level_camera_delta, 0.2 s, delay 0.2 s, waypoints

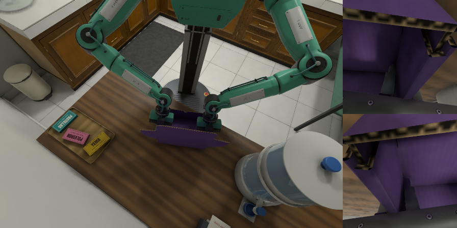R -42 778 292, -14 86 -48, 99 9 -13, 14. L 198 779 258, 0 87 -50, 98 -9 -15, 14. Base. Camera 806, 2 89 46, 100 -3 0

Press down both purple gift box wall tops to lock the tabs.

R499513500500500503513 L501513499499500497513 B500500500
